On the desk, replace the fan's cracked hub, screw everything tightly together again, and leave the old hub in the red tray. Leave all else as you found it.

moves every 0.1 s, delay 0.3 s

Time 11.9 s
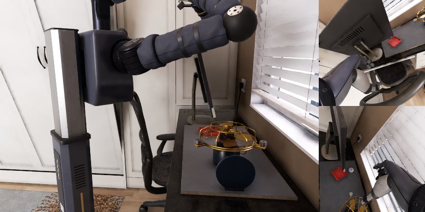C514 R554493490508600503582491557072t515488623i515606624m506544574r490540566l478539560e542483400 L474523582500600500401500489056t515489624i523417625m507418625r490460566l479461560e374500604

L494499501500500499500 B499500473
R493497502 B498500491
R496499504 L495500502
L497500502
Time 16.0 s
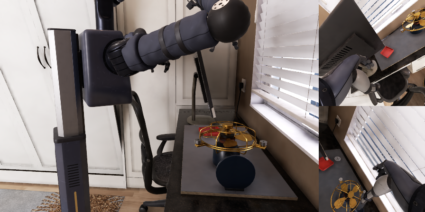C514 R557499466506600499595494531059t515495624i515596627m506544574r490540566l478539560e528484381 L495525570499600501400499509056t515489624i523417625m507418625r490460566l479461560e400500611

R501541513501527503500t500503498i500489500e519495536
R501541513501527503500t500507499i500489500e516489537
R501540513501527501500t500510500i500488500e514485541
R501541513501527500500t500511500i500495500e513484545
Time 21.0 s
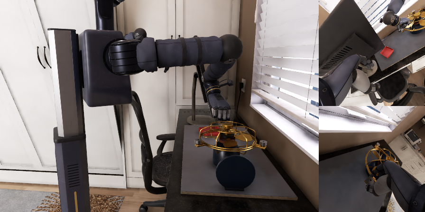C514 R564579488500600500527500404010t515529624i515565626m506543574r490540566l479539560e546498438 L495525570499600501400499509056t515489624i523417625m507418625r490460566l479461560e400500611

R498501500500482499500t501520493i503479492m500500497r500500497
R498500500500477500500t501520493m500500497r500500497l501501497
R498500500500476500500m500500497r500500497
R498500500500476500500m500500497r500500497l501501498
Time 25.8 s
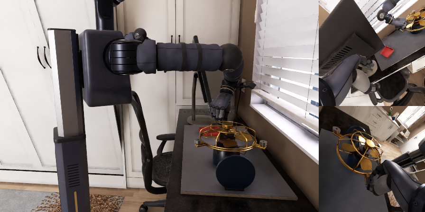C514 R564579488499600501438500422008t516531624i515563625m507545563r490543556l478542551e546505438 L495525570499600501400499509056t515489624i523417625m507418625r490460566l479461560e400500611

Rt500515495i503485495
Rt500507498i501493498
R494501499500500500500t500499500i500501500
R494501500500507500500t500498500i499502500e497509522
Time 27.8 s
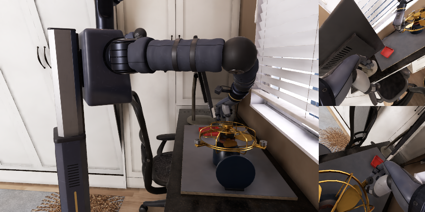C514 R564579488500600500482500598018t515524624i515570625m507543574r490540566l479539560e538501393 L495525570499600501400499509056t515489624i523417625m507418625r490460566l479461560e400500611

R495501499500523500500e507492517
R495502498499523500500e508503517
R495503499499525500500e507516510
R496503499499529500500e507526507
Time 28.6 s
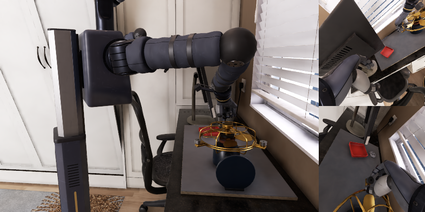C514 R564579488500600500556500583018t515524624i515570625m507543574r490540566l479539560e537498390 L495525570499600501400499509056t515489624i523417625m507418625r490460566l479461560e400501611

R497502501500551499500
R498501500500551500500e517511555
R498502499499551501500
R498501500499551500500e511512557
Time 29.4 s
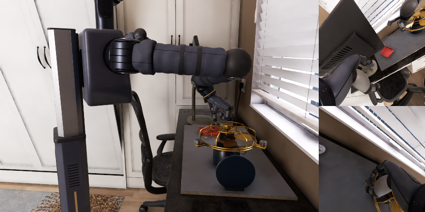C514 R565579488501600501591500458018t515524624i515570625m507543574r490540566l479539560e545509415 L495525570499600501400499509056t515489624i523417625m507418625r490460566l479461560e400500611

R498499500499537500500e499483540 Le521501503
R499499500500525499500e499492530
R499499499500512500500
hold
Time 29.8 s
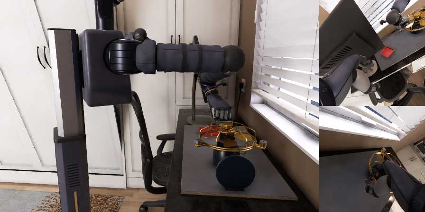C514 R564580488500600500541500409018t515524624i515570625m507543574r490540566l479539560e546506432 L495525570499600501400499509056t515489624i523417625m507418625r490460566l479461560e400501611

R498501498500500500500
hold
hold
Rt500504500i500495500
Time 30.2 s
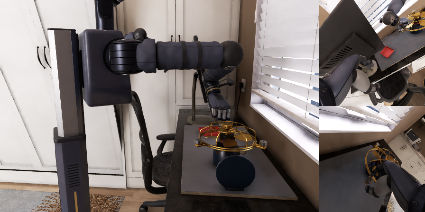C514 R564579488500600500526500403018t515524624i515570625m507543574r490540566l479539560e546503436 L495525570499600501400499509056t515489624i523417625m507418625r490460566l479461560e400500611

R497501500500499500500
Rt500504500i500495500
R498500499500499500500t499503500i500496500
R498500499500499500500t500503500i500499500
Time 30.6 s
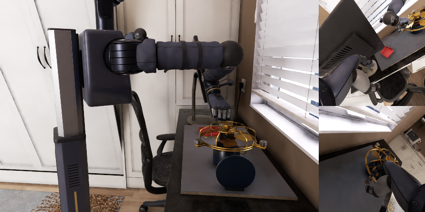C514 R564579488500600500526500403015t515525624i515568625m507543574r490540566l479539560e546503436 L495525571499600501400499509056t515489624i523417625m507418625r490460566l479461560e400500611

R498501500500497500500t500499500i500498499
R497501500500488500500t500506499i501491498m499500499r500500499l500500499
R498500500500477500500t501513496i502484495m500500497r500500497l501500497
R498500500500463500500t501518494i503480493e500493496
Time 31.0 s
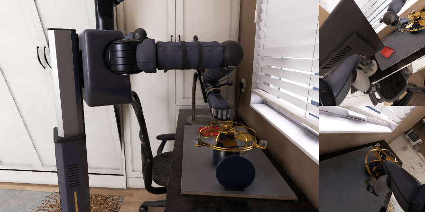C514 R564579488500600500529500404011t515528624i515566626m507543574r490540566l479539560e546503435 L495525570499600501400499509056t515489624i523417625m507418625r490460566l479461560e400500611

R498500500500451500500m500500497r500500497l501501497
R498500500500446499500t502518494i504480493m500500497r500500497l501500498e499487480
R498500500500446499500i503480493m500500497l500500498
R498500500500446500500m500500497r500500497l500500498
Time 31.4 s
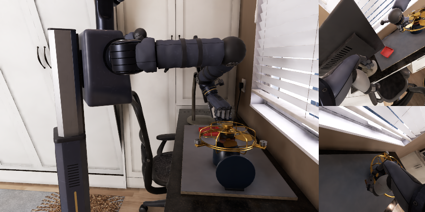C514 R564579488499600500566500425008t515530624i515563625m507543571r490540563l479539557e546500432 L495525570499600501400499509056t515489624i523417625m507418625r490460566l479461560e400500611

R498500500500446500500t502515496i502483495m500500497l500500498e494496463
R498500500500446500500t502513497i502485496m500500497r500501497l500501498e492502461
R497500499500446500500t502507499i501491498m500500497l500501498
R497501499500449500500t502507498i501492498r500501498l500501498
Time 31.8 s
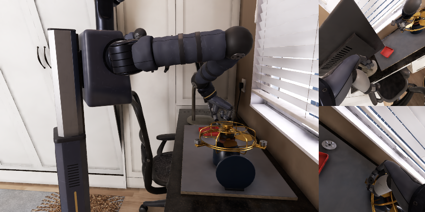C514 R564579488500600500600500508008t515530624i515563625m507543567r490540559l479540554e544493411 L495525570499600501400499509056t515489624i523417625m507418625r490460566l479461560e400500611

R496503499500453501500m500501498r500501499
R494503499500462501500l500501499
R493503499500474501500m500501499r500501499
R492504499500481502500t501510497i502488496r499501499
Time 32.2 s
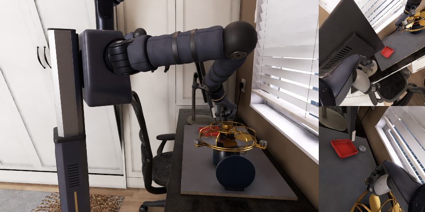C514 R564579488500600499572501569009t516529624i515564626m507543564r490541557l478541552e539493397 L495525570499600501400499509056t515489624i523417625m507418625r490460566l479461560e400500611

R492503499500482501500t502513497i503485495r499501499
R494502499500484500500t502515496i503482494e509492528
R496501500499485499500t503517495i503480493
R496501500499483498500t502513496i502484495r500501499
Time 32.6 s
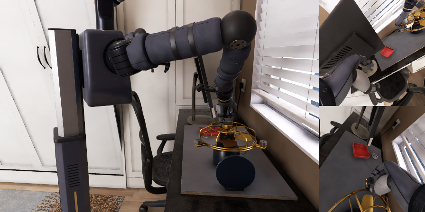C514 R564579488499600500540501592009t515530624i515564625m507545563r490542556l478542551e538487395 L495525570499600501400499509056t515489624i523417625m507418625r490460566l479461560e400500611

R496501500499478499500t500509498i502488497e509550497
R497501499500473500500t499507498i501492498
R498501498500470500500
R497501499500465500500
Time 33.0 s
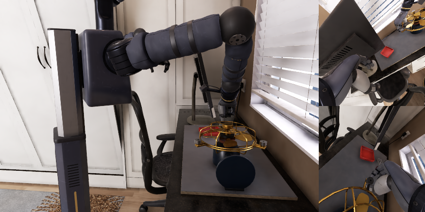C514 R564579488500600499516501599009t516529624i515563625m507545563r490543556l478542551e538485397 L495525571499600501400499509056t515489624i523417625m507418625r490460566l479461560e400500611

R497501499500457500500t500508498i502489497e517529539
R498501499500450500500t500512497i502486496
R498501499500446500500t500511497i502487496
R496501499500445500500t500512497i502486496e517515571
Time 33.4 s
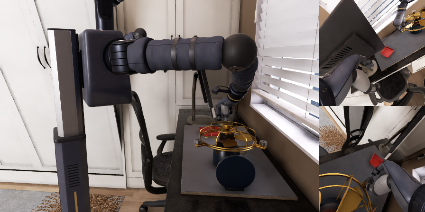C514 R564579488500600500467500595009t516530624i515564626m507545563r490543555l478542551e539501394 L495525570499600501400499509056t515489624i523417625m507418625r490460566l479461560e400500611

R494501500500445500500t500513496i502485495e513509575
R492501500499444500500t501514496i503484495e508511575
R491501500499443500500e503510572
R491501500499442500500e499505568
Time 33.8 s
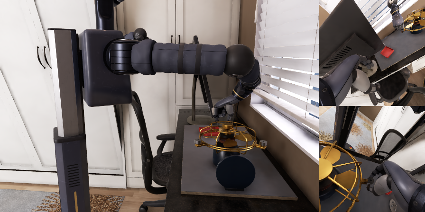C514 R564579488499600501409499542009t516530624i515563626m507545563r490543555l478542551e544507410 L495524570499600501400499509056t515489624i523417625m507418625r490460566l479461560e400500611

R492501500499442500500i502485495e496503562
R492501500499447500500e495504552
R493501500499458499500e495504540
R494501500499471499500e495504531
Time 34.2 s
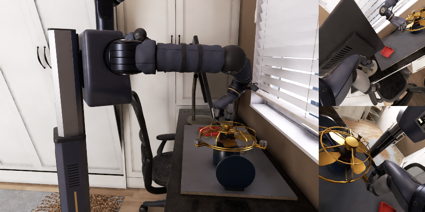C514 R564579488499600501407499463009t516530624i516563626m507545563r490543555l478542551e546506430 L495525571499600501400499509056t515489624i523417625m507418625r490460566l479461560e400500611

R495501499499485499500
hold
R495501499500498500500t499509498i502489497
Rt498505499i501493498
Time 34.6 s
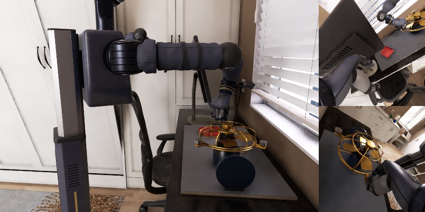C514 R564579488499600500439499421009t517530624i515563625m507545563r490543555l478542551e546504439 L495525570499600501400499509056t515489624i523417625m507418625r490460566l479461560e400500611

Rm500500501r500500501
R494501500t500503499i501496499
Rt500501500i500499500m500500499r500500499
R494501500500503500500t501499500i500501500m500500499r500500499
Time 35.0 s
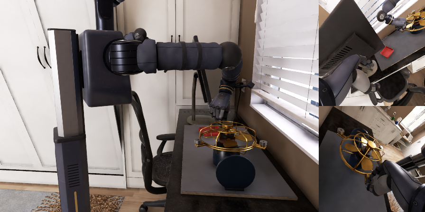C514 R564579488499600500439500421010t516529624i515564626m507545563r490543556l478542551e546503438 L495525570499600501400499509056t515489624i523417625m507418625r490460566l479461560e400500611

R493501500500512500500t501498500i500502500
R492501499500523501500t500496500i500503500
R492501499500536501500t500495500i500505500m500500502r500499501l500499501e499515509
R492501499500545500500t499497500m500499506r500497503l500500503
R493500499500548500500m500499508r500499505l500499504
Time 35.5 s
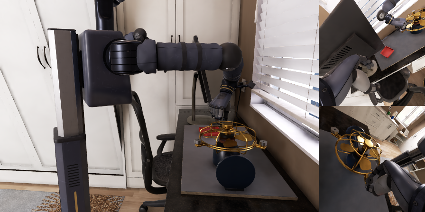C514 R564579488500600500428500430013t517527624i515566626m507545562r490543556l478542551e546504438 L495525571499600501400499509056t515489624i523417625m507418625r490460566l479461560e400500611

R493501498500548500500m499499507r500499504l501497504e500514487
R495501498500549500500m499500505r500500506l501498505e499508483
R497500499500550500500e498507480
R498500499500550499500m500500502r500500504
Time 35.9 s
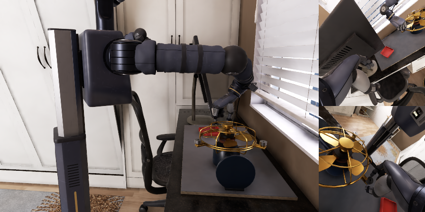C514 R564579488500600500400500494018t516524624i515570626m507543569r490541560l478541554e546507428 L495525570499600501400499509056t515489624i523417625m507418625r490460566l479461560e400500611

R498500498500550499500m500500502l500500502e495504476
R499500498500551499500
R499500499500549499500r500500501e495494483
R499500499500544499500l501500500
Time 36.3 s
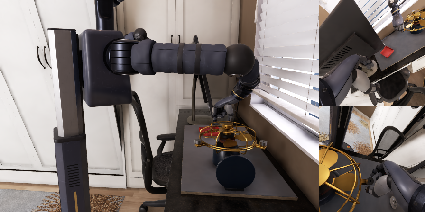C514 R564579488500600499430500572018t516524624i515571626m506543573r490540565l478539559e543506404 L495525570499600501400499509056t515489624i523417625m507418625r490460566l479461560e400501611

R498501499500540499500e500483502
R496501499500534499500
R497499499499526500500
R496500499499522500500e507488519
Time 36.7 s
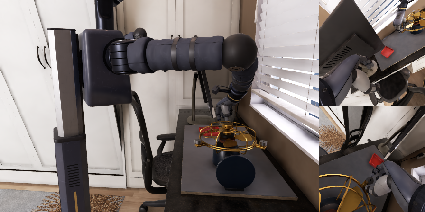C514 R564579488500600500484500599018t516524624i515571626m506543574r490540566l479539560e539501394 L495525570499600501400499509056t515489624i523417625m507418625r490460566l479461560e400500611

R495502499499522500500e507497516
R494503499499522500500e508510514
R495504499499524500500e508521509
R497503499500527500500e507528506
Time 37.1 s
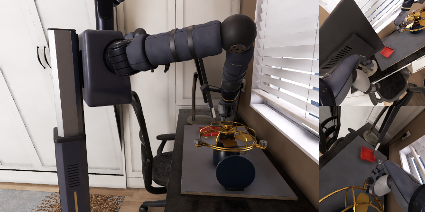C514 R564579488499600500526500596018t516524624i515571626m506543574r490540566l479539560e537489394 L495525571499600501400499509056t515489624i523417625m507418625r490460566l479461560e400500611

R497502499500529500500
R497501500499533500500
R498501501499541500500
R498501501500548499500
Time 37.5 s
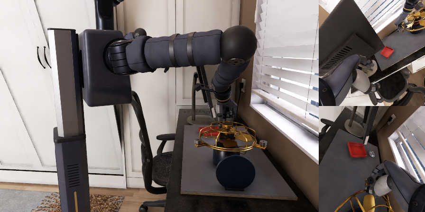C514 R564579487499600500562500578018t516524624i515571626m506543574r490540566l479539560e537499390 L495525570499600501400499509056t515489624i523417625m507418625r490460566l479461560e400500611

R498501500500551499500e519511550
R498502500499551500500
R498502500499551500500e514512558
R497501500499551500500
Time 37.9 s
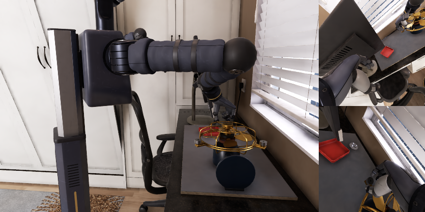C514 R564579488500600501595500531018t516524624i515571626m506543574r490540566l479539560e540503397 L495525570499600501400499509056t515489624i523417625m507418625r490460566l479461560e400500611

R497501500499551501500e506515553
R497501500499551501500e503513549
R497501500499550501500e501498548
R497501499499545501500e500485546 Le522500503
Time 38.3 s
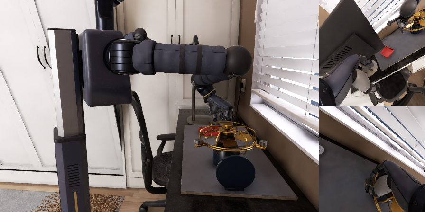C514 R565579488501600501590500456018t516524624i515571626m506543574r490540566l479539560e545508416 L495525571499600501400499509056t515489624i523417625m507418625r490460566l479461560e400500611

R498499500500536500500e499484538
R498499500500523499500e499493528
R499499499500510500500
R498501498500503500500
